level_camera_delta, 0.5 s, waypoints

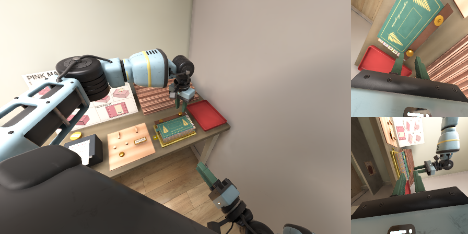R 89 425 151, -56 1 83, -1 -100 0, 22. L 27 404 440, 0 100 1, -78 0 63, 30. Base. Head 22 47. Camera 515, 0 73 68, 100 0 0

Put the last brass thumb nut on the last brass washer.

R500500500 L500501500500386499500 B500500500 E499500
